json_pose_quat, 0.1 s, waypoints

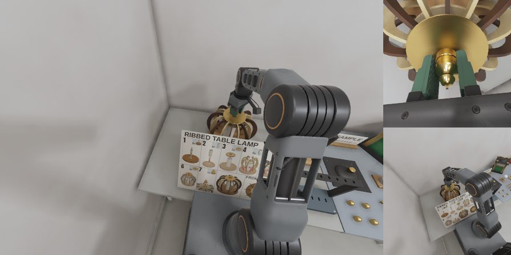R 540 51 228, 0 0 -100, -73 68 0, 26. Base. Camera 14 179 737, 61 10 -79, 17 -99 0
{"arm": {"position": [0.540, 0.051, 0.228], "rotation": [0.000, 0.400, -0.916, 0.001], "gripper": 0.026}, "base": [0.000, 0.000, 0.000]}

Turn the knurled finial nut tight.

{"arm": {"position": [0.539, 0.051, 0.228], "rotation": [0.000, 0.397, -0.918, 0.001], "gripper": 0.036}, "base": [0.000, 0.000, 0.001]}
